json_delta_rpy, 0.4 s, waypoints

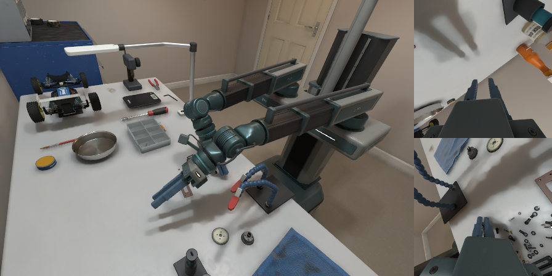R 655 79 771, -19 56 -81, 66 -54 -52, 4. L 911 114 833, 83 -8 -55, 37 82 44, 24. Camera 1006 419 1277, -49 -63 -61, -83 55 9

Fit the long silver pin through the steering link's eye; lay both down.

{"right": {"position": {"x": 5.4, "y": -6.8, "z": -12.6}, "rotation": {"roll": -3.9, "pitch": -15.8, "yaw": -2.2}, "grip": 0.00}, "left": {"position": {"x": -0.2, "y": 0.0, "z": 0.2}, "rotation": {"roll": 0.1, "pitch": 0.0, "yaw": -0.1}}}
